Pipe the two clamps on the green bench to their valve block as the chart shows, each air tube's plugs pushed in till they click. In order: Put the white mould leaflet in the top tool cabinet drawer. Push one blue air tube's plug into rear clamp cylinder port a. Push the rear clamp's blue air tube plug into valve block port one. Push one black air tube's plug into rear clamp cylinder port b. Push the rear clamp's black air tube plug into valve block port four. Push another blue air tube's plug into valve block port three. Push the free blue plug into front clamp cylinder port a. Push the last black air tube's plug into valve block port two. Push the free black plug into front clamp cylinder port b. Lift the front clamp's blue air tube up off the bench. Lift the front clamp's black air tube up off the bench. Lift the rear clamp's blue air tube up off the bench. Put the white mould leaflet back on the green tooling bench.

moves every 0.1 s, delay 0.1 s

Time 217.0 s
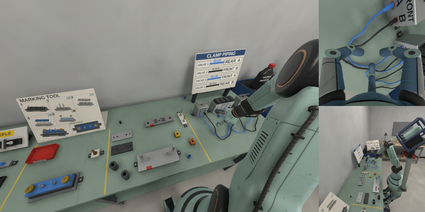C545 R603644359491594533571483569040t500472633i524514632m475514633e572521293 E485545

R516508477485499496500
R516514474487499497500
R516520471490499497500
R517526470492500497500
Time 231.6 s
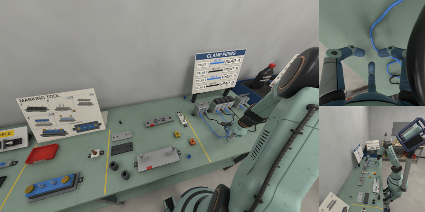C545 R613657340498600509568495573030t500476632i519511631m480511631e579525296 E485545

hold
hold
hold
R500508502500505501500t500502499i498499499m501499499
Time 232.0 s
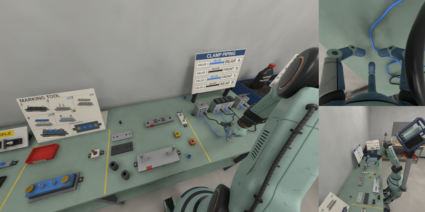C545 R613657340498600509568495573034t500475633i521512633m479512632e579525296 E485545

R499517504501509501500t500505497i494497497m505497497
R499520504501506501500t500502499i498499499m502499499
R499518502t500504498i495497497m506497497
R500511500t500498502i502501502m498501502
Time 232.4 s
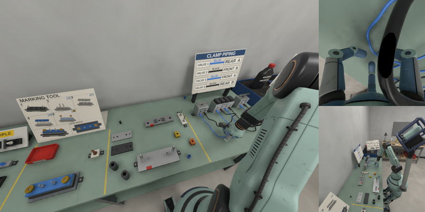C545 R613664341497599510574495567026t500478631i518511631m482511630e582529300 E485545

Rt500501500i497498500m503499500
Rt500498501i502501502m498501502
Rt500500501
hold
R500502500
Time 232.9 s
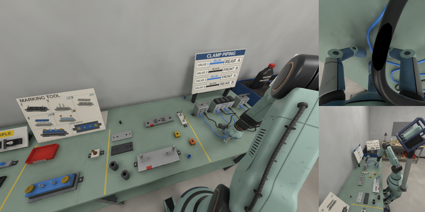C545 R613665341497599511574495567027t500478633i518511632m481511632e582529301 E485545

R500504500
R500505500m500500501
R500504500
R500504500
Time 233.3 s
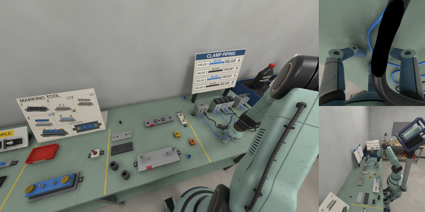C545 R613667341497599511574495567028t500478633i518511632m481511632e583530301 E485545

R500500500
hold
hold
hold
hold
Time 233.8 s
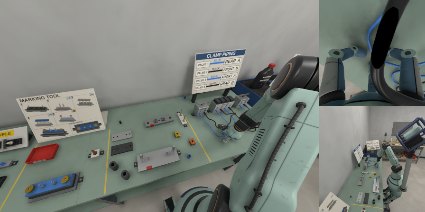C545 R613667341497599511574495567027t500478633i519511632m481511633e583530301 E485545

hold
Rt500501500i500500501m501499500
Rt500505500i496498501m504497500
R500501501m505497500
Rt500505500i495497500
R500502500t500504500i495497500m505498500
Rt500504500i495497500m505498500
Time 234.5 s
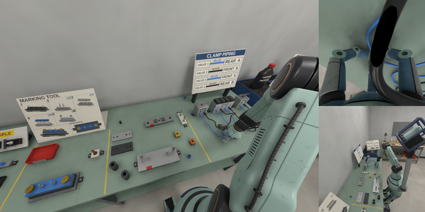C545 R613667341497599511574495567016t500484632i514508633m486508633e583531302 E485545

Rt500503500i495497499m504498500
Rt500504500i495497499m504497500
R500500500t500504500i495497499m504497500
R500497500t500504500m504497500
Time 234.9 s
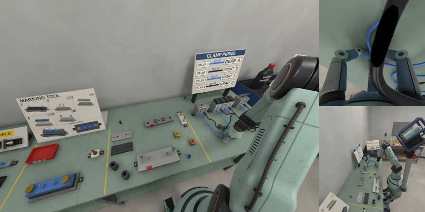C545 R613667341497599511574495567006t500489632i509505633m491506633e583531302 E485545

R500492500t500505500i495497499m505497499
R500484500t500505500i494497499m506497499
R500480500t500501499i496498498m502499498
R500486500t500505496i493496494m507495494
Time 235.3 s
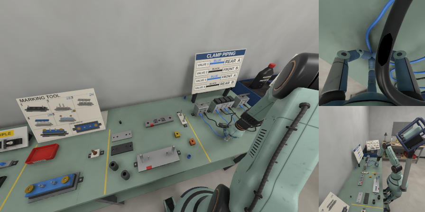C545 R613661341497599511574495567004t500490635i509505636m491505635e580527298 E485545

Rt500509493i488493490m512493490
Rt500512492i484491487m516491488
hold
R499497502
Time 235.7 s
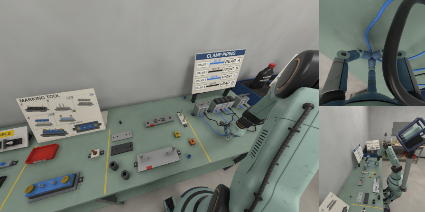C545 R613660341497599511574495567003t500490634i508505635m492505635e580527298 E485545

R497480511501500500500
R494462522503500500500
R492454528504501501500m515491487
R492455530504500501500
